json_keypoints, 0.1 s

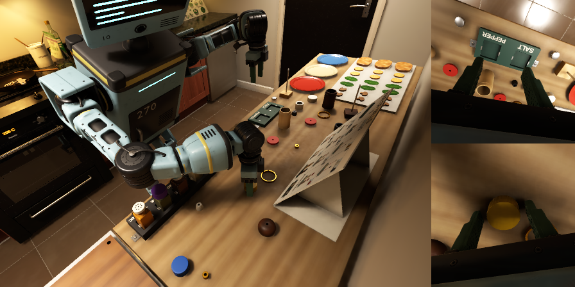R 561 -19 857, 2 1 -100, -50 87 0, 63. L 344 379 1041, 1 0 -100, -9 100 0, 58. Base. Camera 843 -455 1479, -53 56 -64, 77 62 -10
{"right": {"points": [559.1, -20.1, 977.3, 581.8, -55.4, 857.4, 540.1, 16.7, 857.2]}, "left": {"points": [342.5, 378.3, 1160.9, 340.4, 417.4, 1040.9, 347.4, 339.7, 1040.8]}, "base": [0.0, 0.0, 0.000]}

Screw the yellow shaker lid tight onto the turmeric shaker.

{"right": {"points": [558.9, -20.0, 977.5, 574.6, -43.2, 857.6, 546.9, 4.7, 857.5]}, "left": {"points": [342.5, 378.3, 1160.8, 340.4, 417.4, 1040.8, 347.4, 339.6, 1040.8]}}
